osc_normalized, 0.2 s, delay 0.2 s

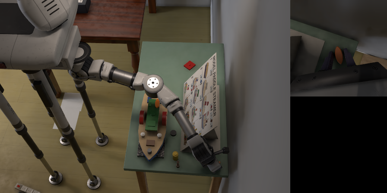R 890 -315 19, 35 21 -91, 52 -85 1, 34. Base. Camera 736 -1012 1528, -12 57 -81, 99 10 -7

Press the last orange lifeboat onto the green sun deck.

[0.000, 0.000, 0.000, 0.000, 0.000, 0.000, 0.80, 0.000, 0.000, 0.000]
